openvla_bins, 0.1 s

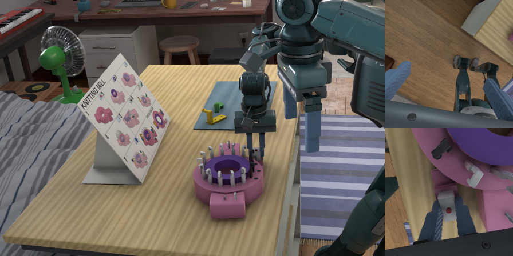R 179 67 1469, 10 88 46, -99 5 12, 19. L 178 -2 862, 10 88 46, -11 -45 89, 110. Base. Camera 800, -10 -88 -46

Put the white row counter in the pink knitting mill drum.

128 128 128 128 128 128 89 128 128 128 128 128 128 255 128 128 128
